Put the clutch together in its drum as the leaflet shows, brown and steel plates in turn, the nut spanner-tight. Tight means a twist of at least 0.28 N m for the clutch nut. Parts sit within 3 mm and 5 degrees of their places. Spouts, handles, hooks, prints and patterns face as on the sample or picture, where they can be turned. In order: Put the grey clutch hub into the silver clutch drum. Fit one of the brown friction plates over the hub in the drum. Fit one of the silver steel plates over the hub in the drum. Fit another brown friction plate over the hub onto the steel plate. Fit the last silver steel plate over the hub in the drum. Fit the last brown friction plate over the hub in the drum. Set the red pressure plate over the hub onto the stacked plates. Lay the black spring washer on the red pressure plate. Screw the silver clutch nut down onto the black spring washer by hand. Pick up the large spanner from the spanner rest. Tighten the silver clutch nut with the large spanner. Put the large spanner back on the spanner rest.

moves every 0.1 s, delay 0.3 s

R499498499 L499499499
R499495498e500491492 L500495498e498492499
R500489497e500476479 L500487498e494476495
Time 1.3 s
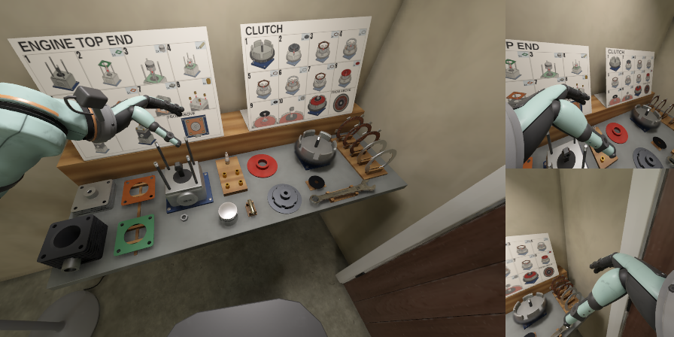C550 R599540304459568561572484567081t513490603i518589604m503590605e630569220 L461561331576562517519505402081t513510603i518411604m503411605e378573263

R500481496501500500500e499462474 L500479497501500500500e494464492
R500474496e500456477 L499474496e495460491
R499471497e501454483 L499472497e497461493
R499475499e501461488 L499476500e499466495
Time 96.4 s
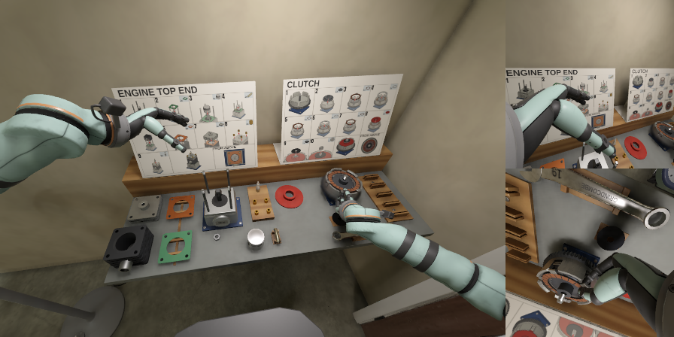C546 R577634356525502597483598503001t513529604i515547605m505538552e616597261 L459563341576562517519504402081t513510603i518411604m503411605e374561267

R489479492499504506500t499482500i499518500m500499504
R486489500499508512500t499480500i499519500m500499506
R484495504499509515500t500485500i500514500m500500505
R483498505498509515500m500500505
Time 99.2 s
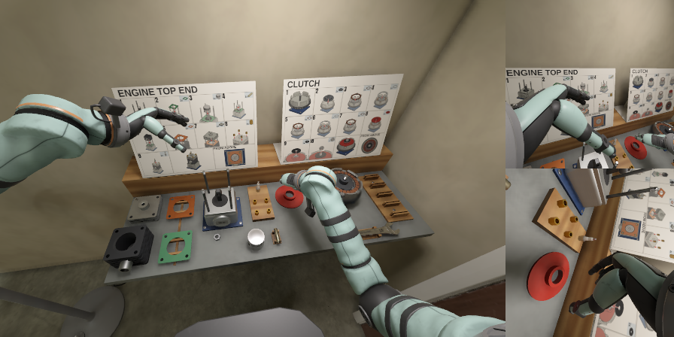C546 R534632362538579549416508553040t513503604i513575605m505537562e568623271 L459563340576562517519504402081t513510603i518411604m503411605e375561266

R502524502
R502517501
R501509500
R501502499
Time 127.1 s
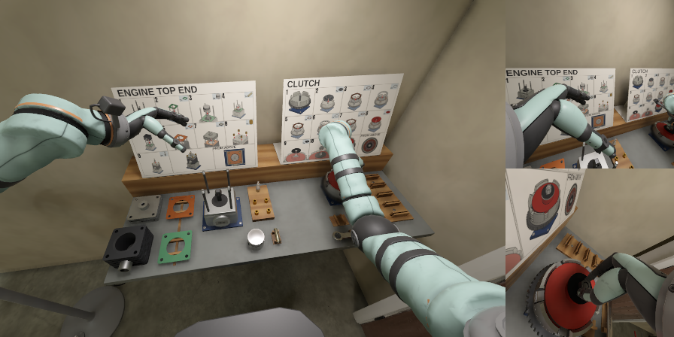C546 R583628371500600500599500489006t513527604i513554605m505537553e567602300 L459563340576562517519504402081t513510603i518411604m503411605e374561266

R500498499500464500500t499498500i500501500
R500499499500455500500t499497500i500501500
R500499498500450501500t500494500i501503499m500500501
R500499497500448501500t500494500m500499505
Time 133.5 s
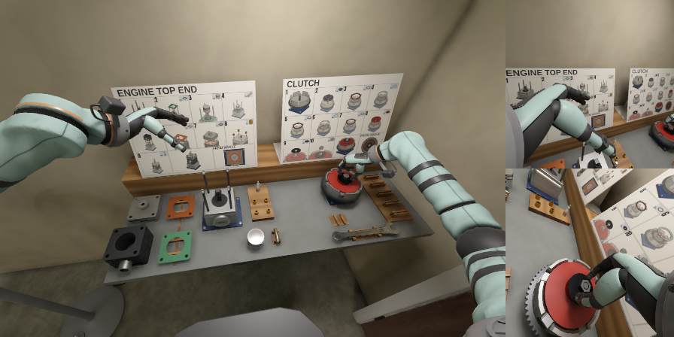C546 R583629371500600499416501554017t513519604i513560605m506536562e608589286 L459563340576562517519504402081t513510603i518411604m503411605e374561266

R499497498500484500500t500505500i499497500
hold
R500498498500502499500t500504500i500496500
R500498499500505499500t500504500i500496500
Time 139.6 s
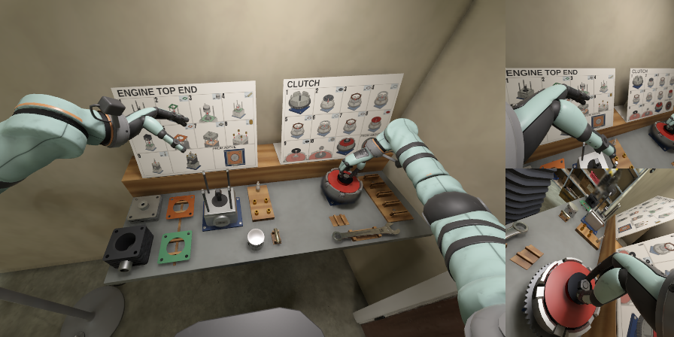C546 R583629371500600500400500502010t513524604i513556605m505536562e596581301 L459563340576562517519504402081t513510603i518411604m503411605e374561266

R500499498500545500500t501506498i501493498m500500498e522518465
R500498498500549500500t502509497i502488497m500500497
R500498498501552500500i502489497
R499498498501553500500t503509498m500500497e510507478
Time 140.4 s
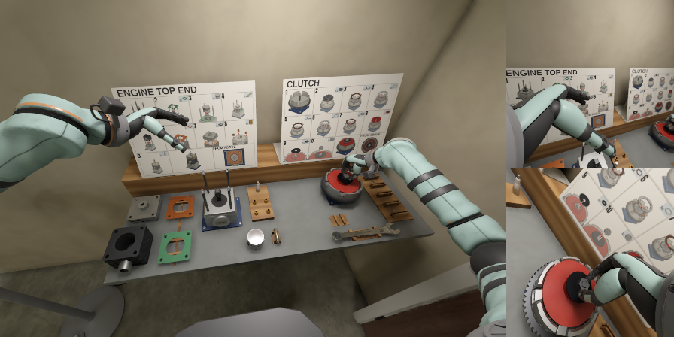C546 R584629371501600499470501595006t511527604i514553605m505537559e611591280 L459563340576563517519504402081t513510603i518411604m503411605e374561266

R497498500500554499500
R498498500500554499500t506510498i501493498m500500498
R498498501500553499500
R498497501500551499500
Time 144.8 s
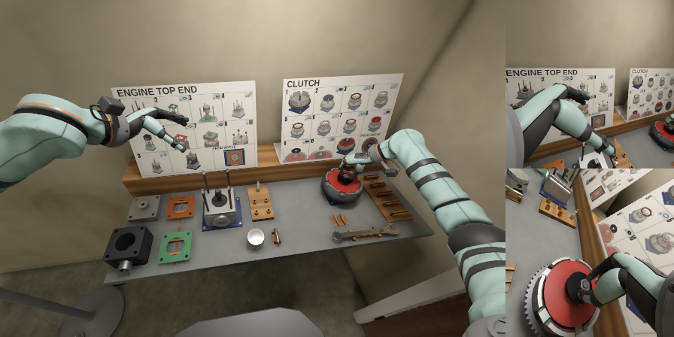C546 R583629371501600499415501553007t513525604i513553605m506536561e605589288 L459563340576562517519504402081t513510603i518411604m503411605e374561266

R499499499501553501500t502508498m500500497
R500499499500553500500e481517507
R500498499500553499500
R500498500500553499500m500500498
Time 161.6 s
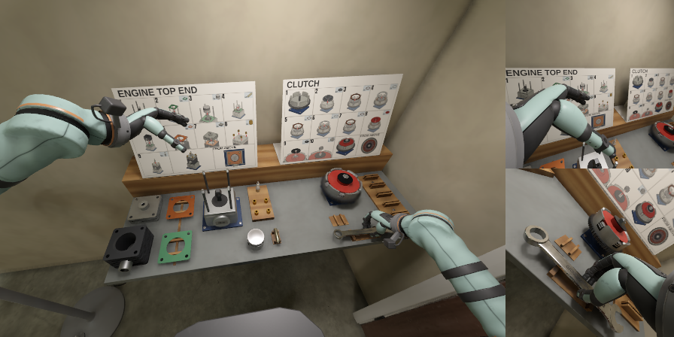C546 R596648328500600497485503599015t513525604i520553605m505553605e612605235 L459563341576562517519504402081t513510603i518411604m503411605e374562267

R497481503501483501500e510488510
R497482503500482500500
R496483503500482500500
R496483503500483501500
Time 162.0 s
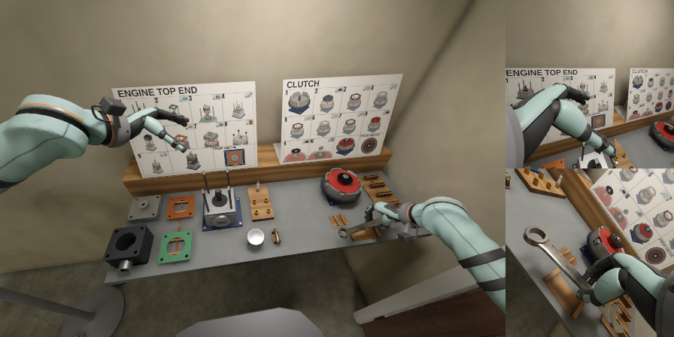C546 R594638330501600498465502593015t513525604i520553605m505553605e618598238 L459563341576562517519504402081t513510603i518411604m503411605e374561267

R496485503500483501500
R496487503501482500500i499492497m500492497
R497490503501482500500
R497492502500483501500
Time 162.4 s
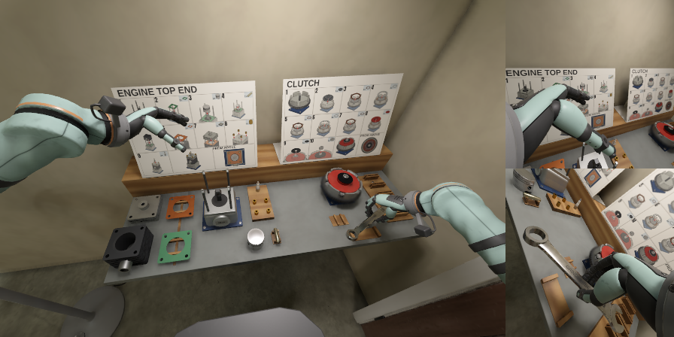C546 R593632331501600498443502582015t513525604i520553605m505553605e622592243 L459563341576562517519504402081t513510603i518411604m503411605e374561267

R496494502500483500500
R496495503500482500500
R496495503500482500500
R496495503501483500500
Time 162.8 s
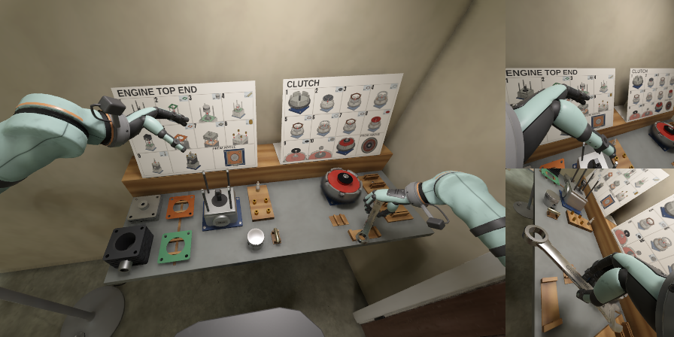C546 R592628333501600499421501561015t513525604i520552605m505553605e623589249 L459563341576562517519504402081t513510603i518411604m503411605e374561267

R496496503501483500500
R496496503500482501500e495500519
R496495503500482500500e494500520
R496496503500483500500
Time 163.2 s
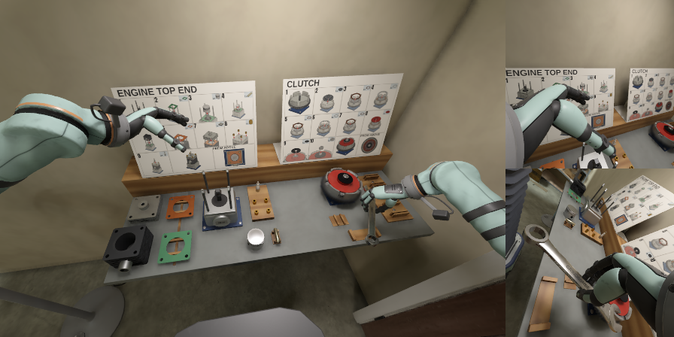C546 R590627335501600500407501538015t513525604i520552605m505553605e623587256 L459563341576562517519504402081t513510603i518411604m503411605e374561266

R496497503500483500500
R496497505500483500500
R496500507500489500500
R495504509500496500500
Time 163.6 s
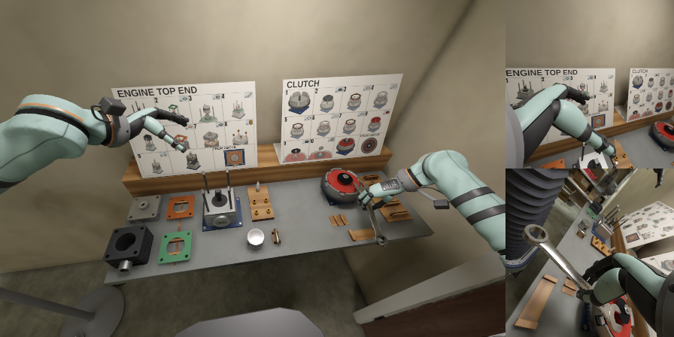C546 R589627337500600500401500511015t513525604i520552605m505553605e621587264 L459563341576562517519504402081t513510603i518411604m503411605e374561266

R496503507
hold
R500498499501500500500
hold
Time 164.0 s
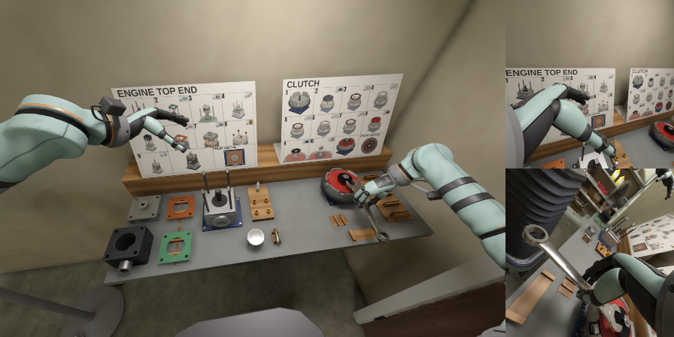C546 R587628340500600499400500497015t513525604i520552605m505553605e618587272 L459563340576562517519504402081t513510603i518411604m503411605e374561266

hold
R496499499502502500500
R492500499504506500500
R492500501504506501500
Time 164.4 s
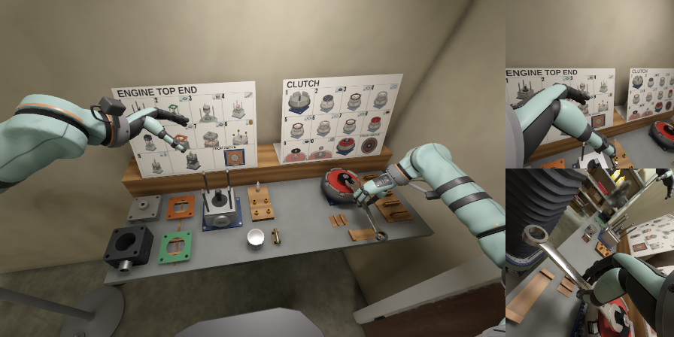C546 R587629341500600500400500497015t513525604i520552605m505553605e617587273 L459563340576562517519504402081t513510603i518411604m503411605e374561266

R494500504503504501500
R495499506
R497498507
R497498507
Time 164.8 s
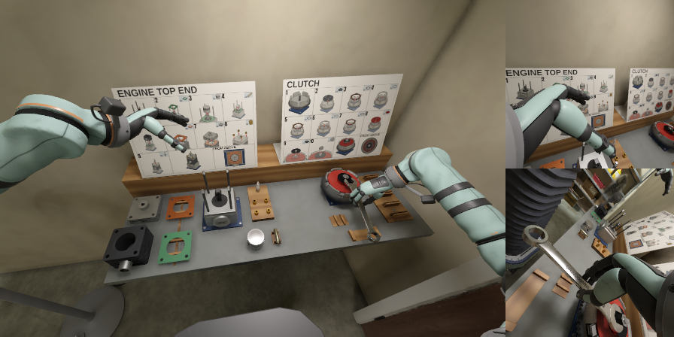C546 R584629342499600505400499504015t513525604i520552605m505553605e617590270 L459563340576562517519504402081t513510603i518411604m503411605e374561266

R498497506
R497497504501501500500
R496498503501503500500
R492498503500508500500
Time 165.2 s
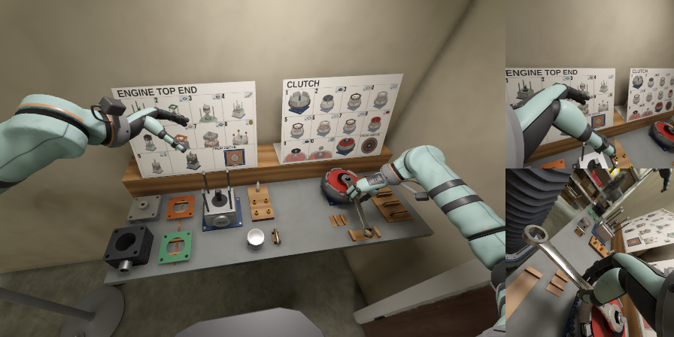C546 R583630345499600505400499504015t513525604i520552605m505553605e615590273 L459563341576562517519504402081t513510603i518411604m503411605e374561266

R488497502500514500500
R486497501500517500500
R485498502500518500500
R485498504501519500500
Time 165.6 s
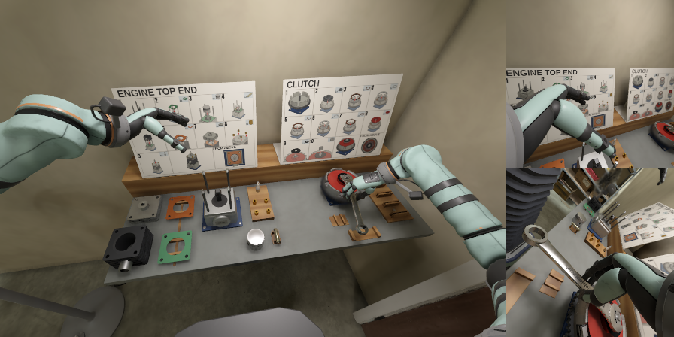C546 R580630347500600506401499514015t513525604i520552605m505552605e614591273 L459563340576562517519504402081t513510603i518411604m503411605e374561266

R485498504501519500500e496509496
R486498505500518500500e495509499
R487498506500518500500
R487497507501518500500
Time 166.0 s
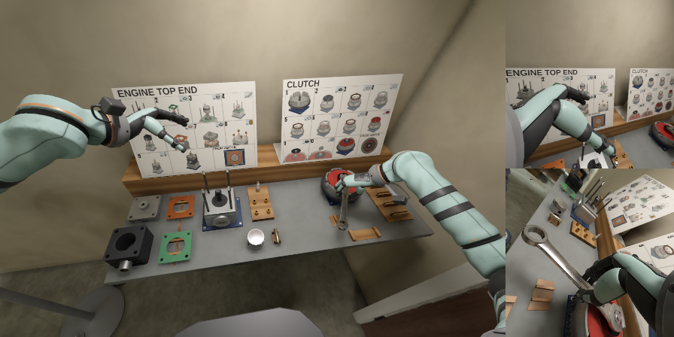C546 R574630349502600506409499541015t513525604i520552605m505552605e614594270 L459563341576562517519504402081t513510603i518411604m503411605e374561266

R487497508501518500500
R488498509500518500500
R489498510500518501500
R490498510500518500500
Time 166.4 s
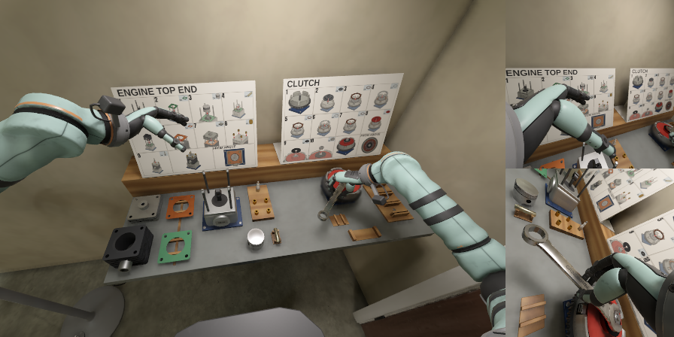C546 R569629352503600505422499562015t513525604i520552605m505552605e613596269 L459563340576562517519504402081t513510603i518411604m503411605e374561266

R491498511500518500500t502515495e486509509
R492498512501518500500
R493498512501518500500
R493497513500518500500
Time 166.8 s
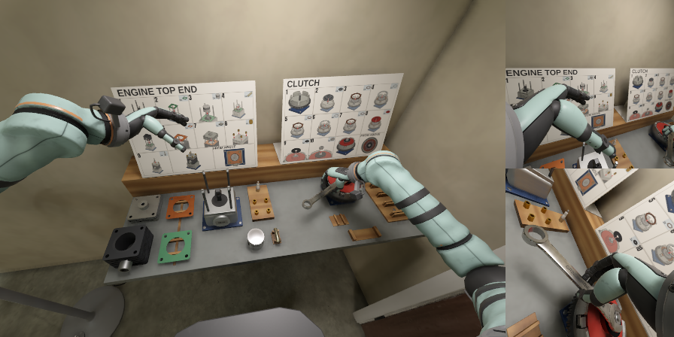C546 R564629357504600504445499583015t513525604i520552605m505552605e609599273 L459563340576562517519504402081t513510603i518411604m503411605e374561266

R494498513500518500500
R496498513501517500500
R497497511501516500500
R498498509500514499500
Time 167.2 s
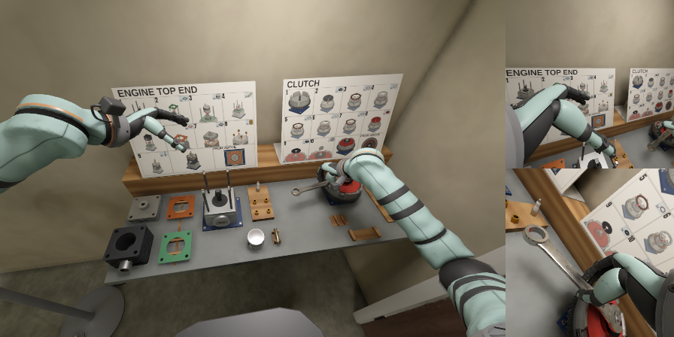C546 R561630362505600503467499594015t513524604i520552605m505552605e603602277 L459563340576562517519504402081t513510603i518411604m503411605e374561266

R498498508500511500500
R499497508500510500500
R500498508500510500500
R500498508501510500500
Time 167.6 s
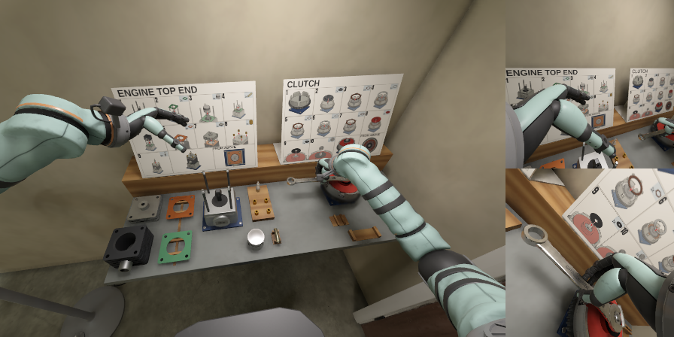C546 R560630368506600501493499600015t513524604i520552605m505552605e596604282 L459563340576562517519504402081t513510603i518411604m503411605e374561266

R500498507501510500500
R500498506500509499500
R500497506500508499500
R500498504500505500500
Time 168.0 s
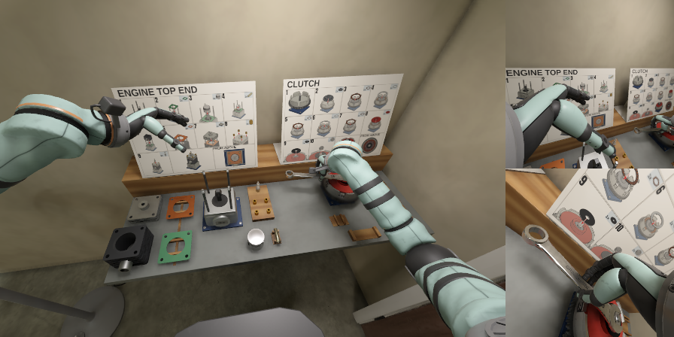C546 R560630372505600501508499600015t513524604i520552605m505552605e592605285 L459563340576562517519504402081t513510603i518411604m503411605e374561266

R500498501
hold
hold
R499498496500497500500
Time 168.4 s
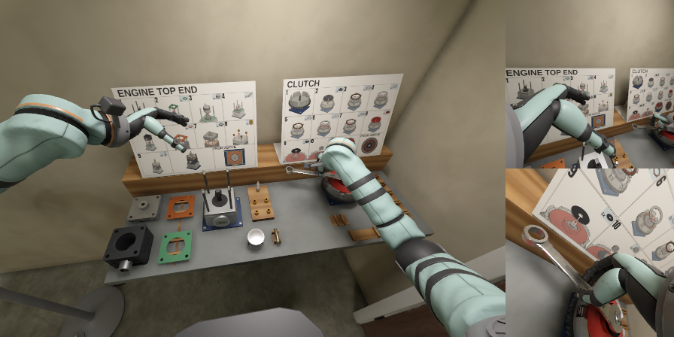C546 R560630374506600500518499598015t513524604i520552605m505552605e588605288 L459563340576562517519504402081t513510603i518411604m503411605e374561266

R497498494500494500500
R491498494501495500500
R486498494500497500500
R486497492499495500500
R488496488499492501500
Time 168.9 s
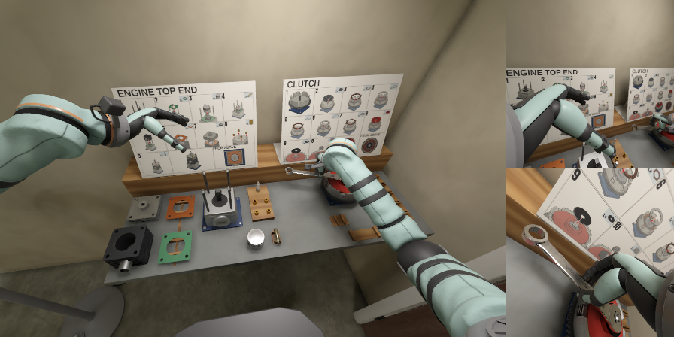C546 R560630373506600500515499599015t513524604i520552605m505552605e589605287 L459563340576562517519504402081t513510603i518411604m503411605e374561266

R493496483499487501500
R499496481499483501500
R503497480500482501500
R505498480500482500500
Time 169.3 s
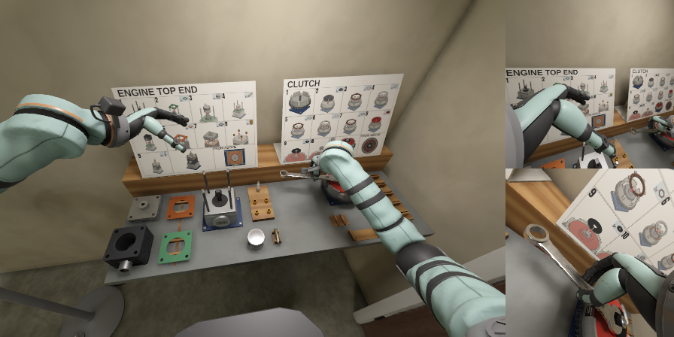C546 R554629370506600500506500600015t513524604i520552605m505552605e589607286 L459563340576562517519504402081t513510603i518411604m503411605e375561266

R506498480499482500500
R507497481499481501500
R509498482500481501500
R510498482500481500500
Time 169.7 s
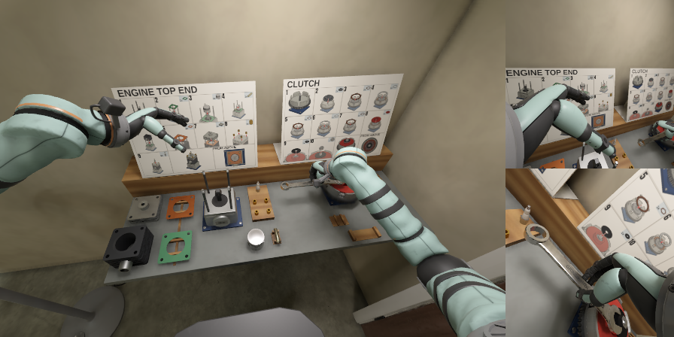C546 R554629362505600501479500598015t514524604i520552605m505552605e597606280 L459563340576562517519504402081t513510603i518411604m503411605e374561266

R512498482500482500500
R512498483500482500500
R513498485500482500500
R513498486499483500500
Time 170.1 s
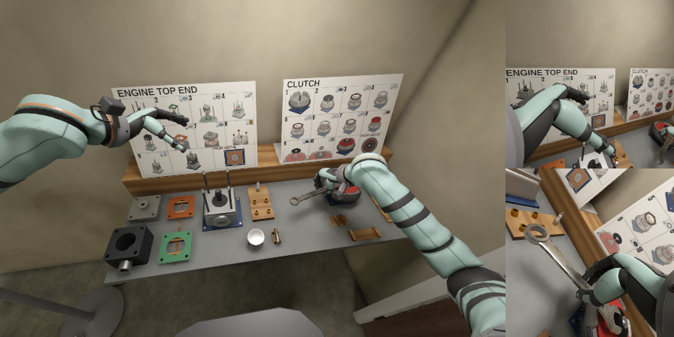C546 R558629354504600502452500588015t514524604i520552605m505552605e606602273 L459563340576562517519504402081t513510603i518411604m503411605e374561266

R511498489499486500500
R507498493500491500500
R503498496500496500500
hold
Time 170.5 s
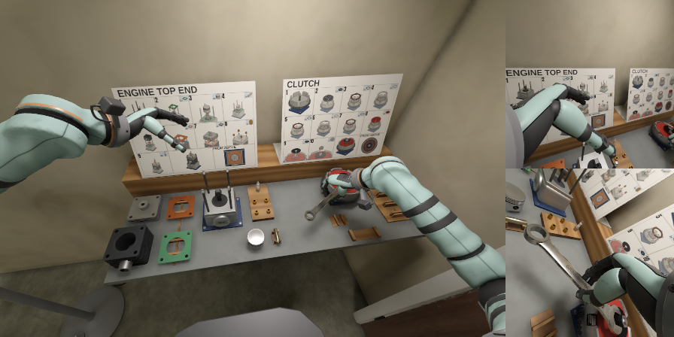C546 R563629347504600503430500572015t514524604i520552605m505552605e613598267 L459563340576562517519504402081t513510603i518411604m503411605e374561266

hold
hold
hold
R503499500501496500500
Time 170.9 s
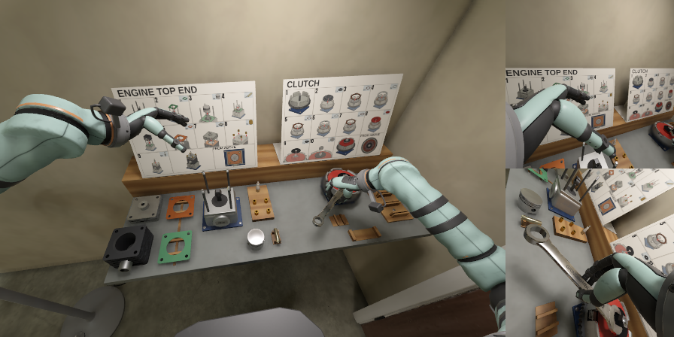C546 R565629346503600503424500565015t514524604i520552605m505552605e614597266 L459563341576562517519504402081t513510603i518411604m503411605e374561266

R506501501501492499500e497502502
R506500504501494499500e497502504
R504499506
R503498507
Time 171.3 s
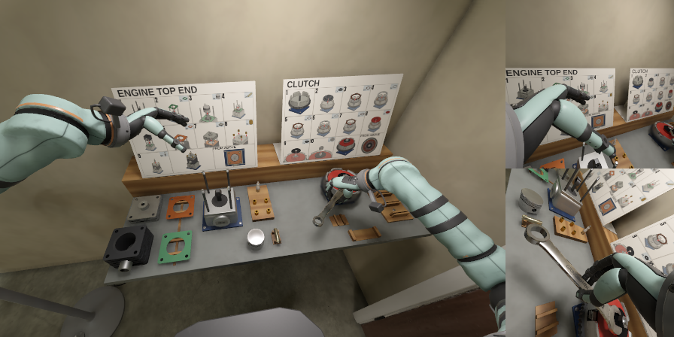C546 R566629346503600504423500563015t514524604i520552605m505552605e614596266 L459563340576562517519504402081t513510603i518411604m503411605e374561266

R502497506
R502498505t500516495
R502498505
R501498505500503500500
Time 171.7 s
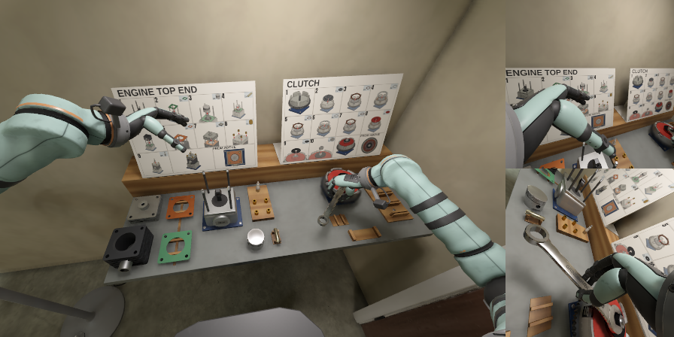C546 R568629349504600505419500559015t514524604i520552605m505552605e613597268 L459563340576562517519504402081t513510603i518411604m503411605e374561266

R498498505500506500500
R493497507500511500500
R490497508501515500500
R491498508501514500500
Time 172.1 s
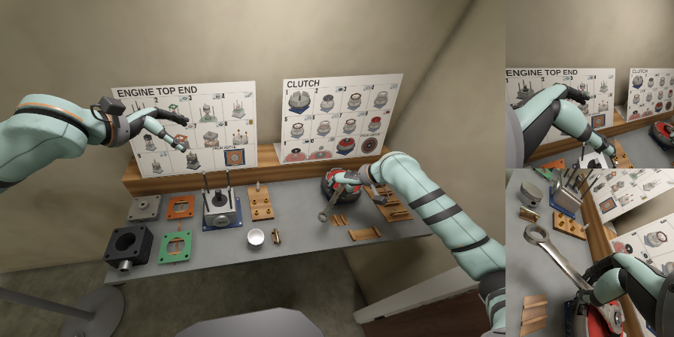C546 R569630351504600504420500560015t513524604i520552605m505552605e612597270 L459563340576562517519504402081t513510603i518411604m503411605e374561266

R492498508500513500500
R493497507500511500500
R495498506500510500500
R495498506500510500500
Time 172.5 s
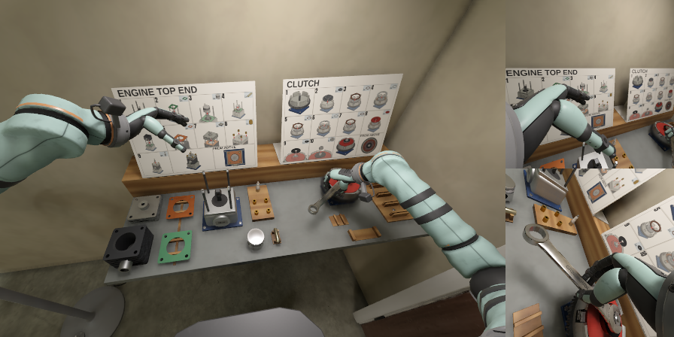C546 R566630355504600504432500573015t513524604i520552605m505552605e610598272 L459563341576562517519504402081t513510603i518411604m503411605e374561267

R495498506501510500500
R496498507501510500500
R496498507500509500500
R496498506500508500500e490506506
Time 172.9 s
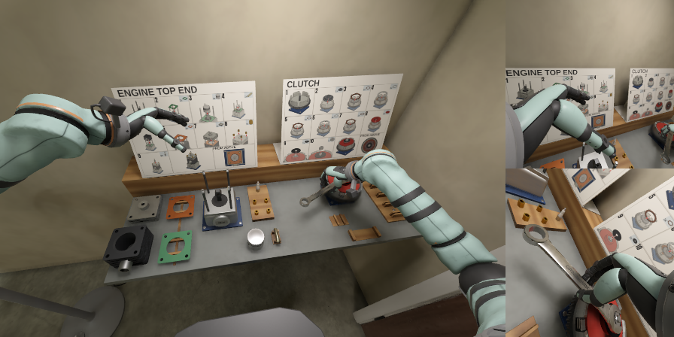C546 R563629358505600502447500585015t513524604i520552605m505552605e608599275 L459563341576562517519504402081t513510603i518411604m503411605e374561267

R497498505500507499500
R498498503500504499500
hold
hold
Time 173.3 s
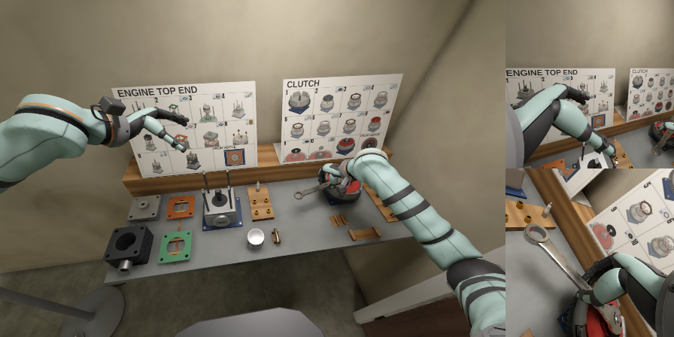C546 R562629361505600502459500591015t513524604i520552605m505552605e604601277 L459563341576562517519504402081t513510603i518411604m503411605e374561267

R499498502500504500500i499494498m500494497
R498498506500508500500
R497498509500512500500
R497498511501514500500
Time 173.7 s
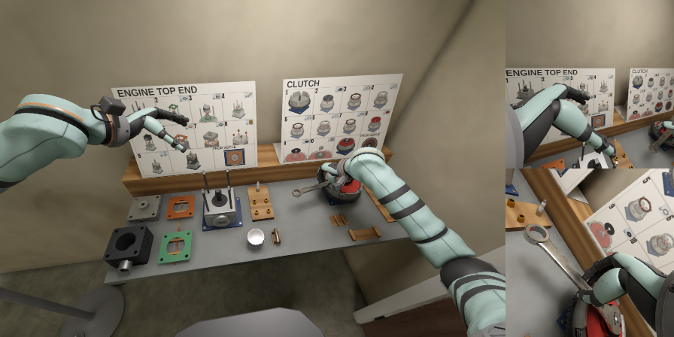C546 R561629362506600502463500593015t513524604i520552605m505551605e603602278 L459563341576562517519504402081t513510603i518411604m503411605e374561267

R498498510500513500500
R498498509500511500500
R499498508500510500500
R499498507500510500500
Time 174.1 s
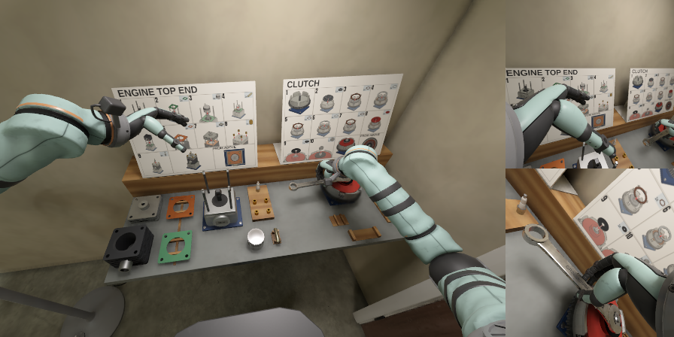C546 R560630365506600501477500597015t513524605i520552605m506551605e599603281 L459563341576562517519504402081t513510603i518411604m503411605e374561267

R500498507500509499500
R500498508500509499500
R500498508501509500500
R501498507501509500500
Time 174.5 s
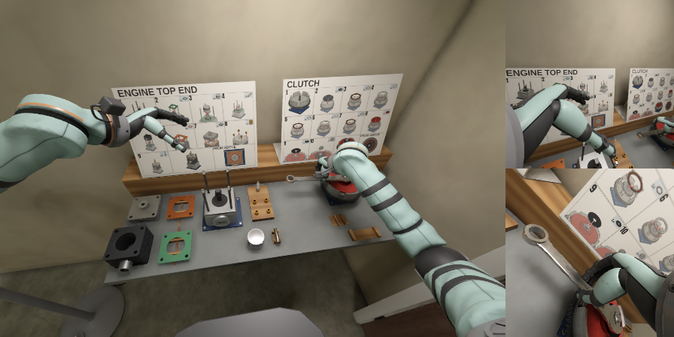C546 R560630369505600500496500600015t513524605i520551605m506551605e595604284 L459563341576562517519504402081t513510603i518411604m503411605e374561267

R501498506500508500500
R501498506500506500500
R500498503500504499500
R500498501
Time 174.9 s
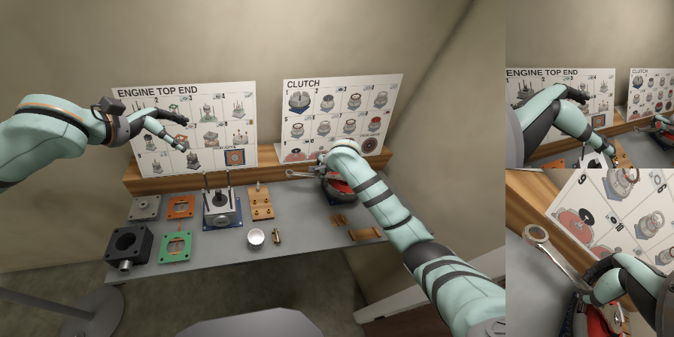C546 R560629373505600500510500600015t513524605i520551605m506551605e591605287 L459563341576562517519504402081t513510603i518411604m503411605e374561267

Rt502517494i499495499
hold
R500498499500499500500
R500498497500496500500
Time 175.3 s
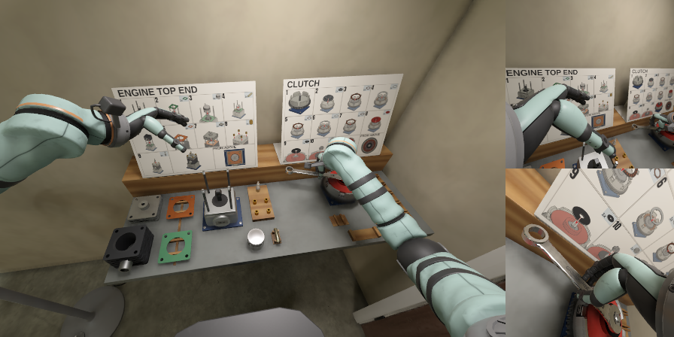C546 R560629374506600499516500599015t512523605i520551605m506551605e588605289 L459563341576562517519504402081t513510603i518411604m503411605e374561267

R498498494500493500500
R492498494
R486497495499498500500
R483493496
R486489494500499500500
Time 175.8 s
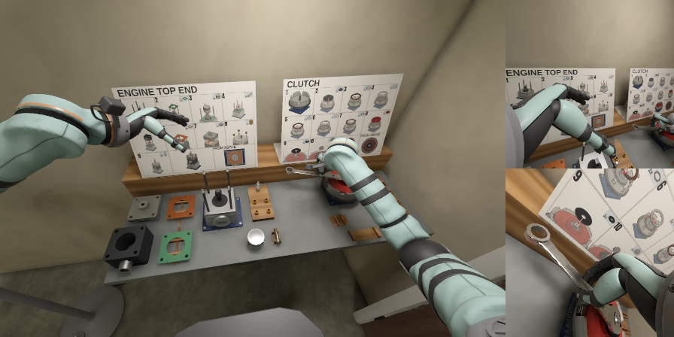C546 R559629373506600500511500599015t513524604i519552605m506552605e590605287 L459563340576562517519504402081t513510603i518411604m503411605e374561266

R503491484500497501500
R522495473500496501500
R534498466499495501500
R538500463499494502500
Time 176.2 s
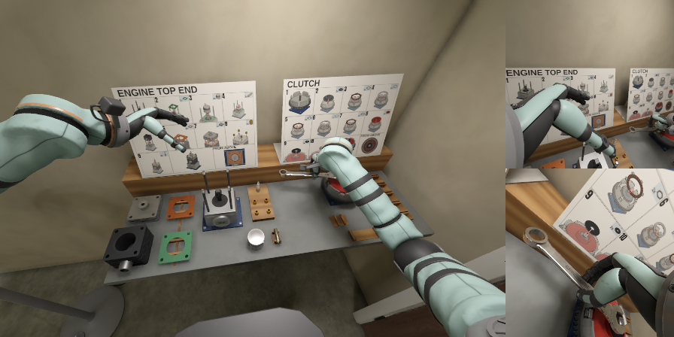C546 R553627371506600499509500600015t513525604i520553605m506552605e587606288 L459563340576562517519504402081t513510603i518411604m503411605e375561266

R538501463499494502500
R537502463499494501500
R536503463498494501500
R536507464498495501500
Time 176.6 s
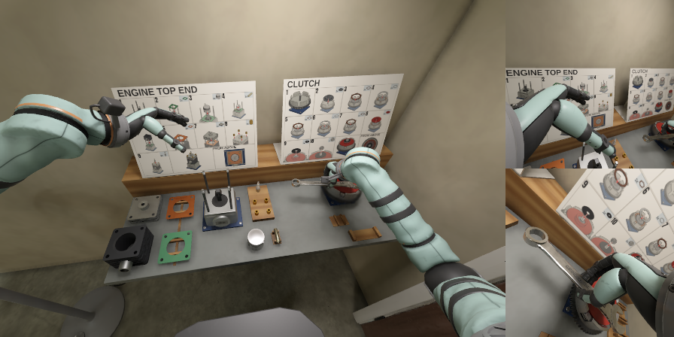C546 R566627358504600499502501600015t513525604i520553605m506552605e600606275 L459563340576562517519504402081t513510603i518411604m503411605e374561266

R534515466499495501500
R530523469499495501500
R526529472499496501500
R522532476499497500500i499492497e496505469
